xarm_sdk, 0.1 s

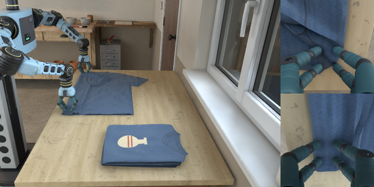R 364 -233 799, 0 0 -100, 100 -1 0, 20, tips 19 -18 130, 19 18 131, -19 18 132, -19 -18 131. L 355 371 799, 0 0 -100, -100 1 0, 19, tips 19 18 131, 19 -18 131, -19 -17 131, -19 18 131. Base. Camera 690 -1455 1450, 5 91 -41, 100 -4 3
right.set_servo_cartesian([364.1, -233.2, 799.4, -179.9, -0.1, 89.6])
right.set_gripper_position(155)
right.move_thumb(18.7, -18.4, 130.3)
right.move_index(18.6, 18.1, 131.3)
right.move_middle(-18.6, 18.5, 131.7)
right.move_ring(-18.6, -17.6, 131.2)
left.set_servo_cartesian([355.4, 371.2, 798.6, 180.0, -0.3, -90.4])
left.set_gripper_position(146)
left.move_thumb(18.6, 17.6, 131.4)
left.move_index(18.6, -17.8, 130.7)
left.move_middle(-18.6, -17.4, 130.6)
left.move_ring(-18.6, 18.5, 131.4)
base.move(0.0, 0.0, 0.0)

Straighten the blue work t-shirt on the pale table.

right.set_servo_cartesian([363.5, -235.4, 823.7, -179.8, -0.2, 89.5])
right.set_gripper_position(184)
right.move_thumb(18.7, -20.4, 130.8)
right.move_index(18.6, 19.5, 130.3)
right.move_middle(-18.6, 20.5, 130.6)
right.move_ring(-18.6, -21.6, 131.2)
left.set_servo_cartesian([357.2, 371.8, 820.5, 180.2, 0.1, -89.9])
left.set_gripper_position(185)
left.move_thumb(18.6, 21.2, 131.4)
left.move_index(18.6, -19.8, 130.7)
left.move_middle(-18.6, -18.9, 130.6)
left.move_ring(-18.6, 18.9, 131.0)
